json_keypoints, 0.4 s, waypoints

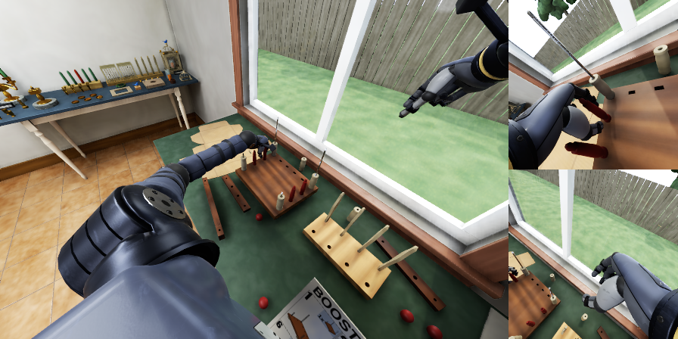R 646 73 491, -1 38 -92, 99 11 3, 25, tips 15 19 124, 15 74 125, 6 43 74, -10 40 66, -22 39 60. L 631 507 100, 18 7 -98, -93 -31 -19, 29, tips 15 -25 124, 24 -69 125, 6 -69 125, -10 -40 66, -22 -39 60. Base. Head 44 46. Camera 108 57 681, 50 49 -71, 70 -71 0
{"right": {"points": [647.8, 26.5, 602.0, 623.9, 70.0, 490.5, 668.8, 75.1, 492.0], "thumb": [14.8, 18.6, 123.9], "index": [14.7, 74.5, 125.3], "middle": [6.5, 43.1, 73.8], "ring": [-9.7, 39.9, 65.9], "little": [-21.6, 38.8, 59.8]}, "left": {"points": [609.6, 498.8, 218.2, 608.5, 499.1, 95.7, 654.2, 514.4, 105.2], "thumb": [15.2, -24.8, 124.2], "index": [23.7, -69.0, 125.4], "middle": [6.4, -68.7, 125.0], "ring": [-9.6, -40.1, 65.6], "little": [-21.5, -39.4, 59.5]}, "base": [0.0, 0.0, 0.000], "head": [0.776, 0.796]}

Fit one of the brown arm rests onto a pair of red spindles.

{"right": {"points": [647.3, 26.3, 602.1, 623.4, 69.9, 490.5, 668.4, 75.1, 492.1], "thumb": [14.9, 18.5, 123.9], "index": [14.5, 74.5, 125.3], "middle": [6.5, 43.9, 73.0], "ring": [-9.8, 40.3, 66.2], "little": [-21.1, 39.3, 59.4]}, "left": {"points": [580.0, 493.1, 356.7, 586.0, 470.8, 234.2, 650.2, 476.7, 255.0], "thumb": [15.3, -15.5, 124.1], "index": [23.7, -78.2, 125.3], "middle": [6.4, -78.8, 125.0], "ring": [-9.6, -40.0, 65.0], "little": [-21.8, -39.6, 58.9]}}
